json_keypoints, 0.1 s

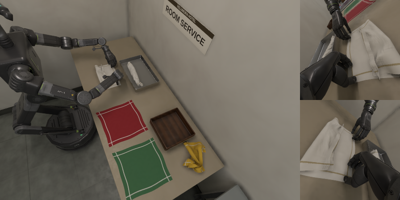R 571 -109 815, 1 1 -100, 27 96 1, 37, tips 15 21 124, 21 72 125, 4 72 125, -12 73 121, -28 74 110. L 582 116 816, 1 -4 -100, -24 97 -4, 38, tips 15 -20 124, 21 -73 126, 4 -73 126, -12 -72 122, -28 -74 109. Base. Camera 354 -1015 1875, 31 47 -82, 89 -45 8
{"right": {"points": [570.2, -109.7, 934.8, 563.2, -135.9, 814.5, 578.6, -81.3, 815.1], "thumb": [14.8, 20.6, 124.1], "index": [20.9, 72.4, 125.2], "middle": [3.9, 72.3, 125.3], "ring": [-12.5, 72.7, 121.4], "little": [-27.6, 74.4, 109.5]}, "left": {"points": [581.4, 121.1, 935.7, 575.4, 144.6, 814.7, 589.5, 88.4, 816.9], "thumb": [14.8, -20.1, 124.4], "index": [20.9, -73.1, 125.7], "middle": [3.8, -73.2, 125.6], "ring": [-12.5, -72.5, 121.7], "little": [-27.6, -74.5, 109.4]}, "base": [0.0, 0.0, 0.000]}

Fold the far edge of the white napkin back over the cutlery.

{"right": {"points": [570.5, -109.3, 931.7, 566.2, -124.6, 811.5, 575.7, -91.0, 811.9], "thumb": [16.4, 40.9, 119.6], "index": [20.9, 62.8, 123.2], "middle": [3.9, 66.8, 123.8], "ring": [-12.5, 67.7, 121.4], "little": [-27.6, 69.4, 109.5]}, "left": {"points": [581.9, 120.8, 931.5, 577.7, 135.7, 810.7, 587.7, 95.7, 812.5], "thumb": [16.3, -35.3, 121.4], "index": [20.9, -65.3, 124.1], "middle": [3.8, -69.1, 124.5], "ring": [-12.5, -67.1, 121.7], "little": [-27.4, -69.4, 109.4]}}
